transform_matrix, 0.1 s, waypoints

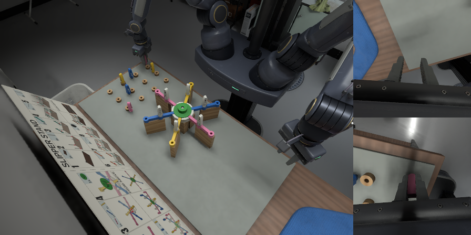R 303 -438 41, 0 0 -100, -95 -31 0, 12. L 395 378 210, 0 0 -100, -40 -92 0, 32. Base. Camera 814 332 817, -39 -41 -83, -70 71 -2
right matrix: 0.307 -0.952 -0.003 0.303 -0.952 -0.307 0.001 -0.438 -0.002 0.002 -1.000 0.041; gripper: 0.012
left matrix: 0.915 -0.402 0.001 0.395 -0.402 -0.915 -0.001 0.378 0.002 0.001 -1.000 0.210; gripper: 0.032
base: 0.000 0.000 0.000

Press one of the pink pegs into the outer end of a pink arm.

right matrix: 0.307 -0.952 -0.001 0.304 -0.952 -0.307 0.001 -0.439 -0.001 0.001 -1.000 0.054; gripper: 0.000
left matrix: 0.914 -0.407 0.001 0.395 -0.407 -0.914 -0.003 0.379 0.002 0.002 -1.000 0.209
